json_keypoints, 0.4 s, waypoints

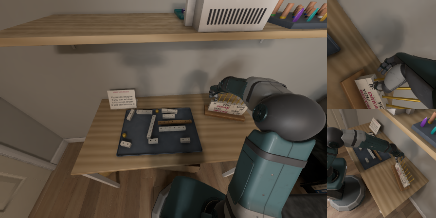R 681 130 905, 13 -22 -97, 86 51 0, 33, tips 15 23 124, 24 71 125, 6 71 125. Base. Head 26 49. Camera 11 207 1437, 60 28 -75, 43 -90 0
{"arm": {"points": [665.0, 156.7, 1021.1, 658.0, 116.4, 905.3, 703.4, 143.4, 905.2], "thumb": [14.8, 23.1, 124.2], "index": [23.9, 70.6, 125.2], "middle": [6.4, 71.2, 125.2]}, "base": [0.0, 0.0, 0.000], "head": [0.445, 0.848]}

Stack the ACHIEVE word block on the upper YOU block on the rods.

{"arm": {"points": [665.3, 156.9, 1052.9, 657.5, 116.0, 937.0, 704.5, 144.1, 936.9], "thumb": [14.8, 22.4, 124.3], "index": [23.9, 71.6, 125.2], "middle": [6.3, 72.2, 125.2]}, "base": [0.1, 0.0, 0.000]}
